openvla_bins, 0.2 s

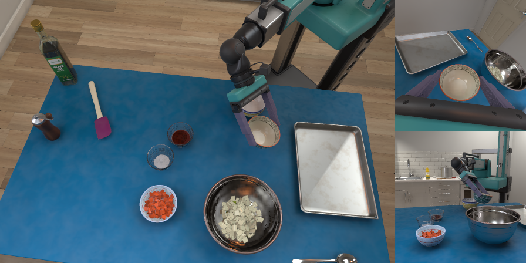R 211 2 908, 41 86 29, -73 50 -47, 110. Camera 1826, 0 -46 -89

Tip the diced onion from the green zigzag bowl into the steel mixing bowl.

133 127 153 128 154 112 201
